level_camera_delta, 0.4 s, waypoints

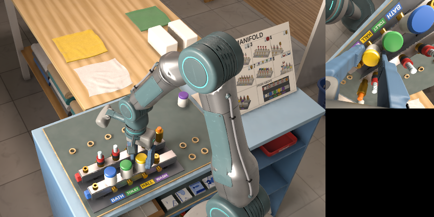R -34 1080 847, 1 100 0, -91 1 42, 39. Base. Camera 1172, 4 70 71, 100 -5 0

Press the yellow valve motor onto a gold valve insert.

R500500500500500500515 B500500500
